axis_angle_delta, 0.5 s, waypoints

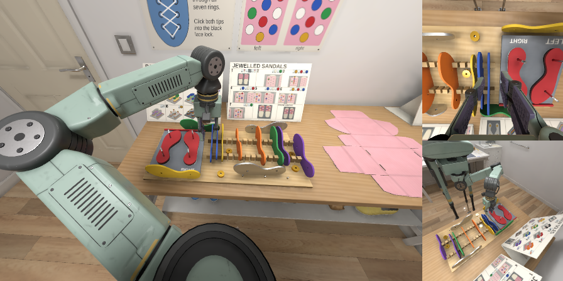R 631 34 137, -1 0 -100, -1 100 0, 32. Base. Head 3 45. Camera 237 4 497, 71 4 -71, 5 -100 0

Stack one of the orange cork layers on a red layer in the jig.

position: -0.7 -12.1 -0.9; rotation: 0.01 0.36 0.93 0.5; gripper: 1.2
base: 0.0 0.0 0.0
